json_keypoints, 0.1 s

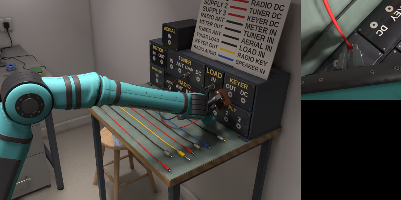R 982 -190 52, 79 26 -55, 15 79 59, 11. Camera 15 -841 688, 62 64 -45, 72 -70 -1
{"arm": {"points": [887.2, -221.5, 118.4, 980.1, -202.5, 43.4, 984.7, -178.1, 61.4]}}

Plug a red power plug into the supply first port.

{"arm": {"points": [892.4, -217.9, 111.6, 986.2, -194.6, 39.7, 989.2, -178.8, 51.5]}}
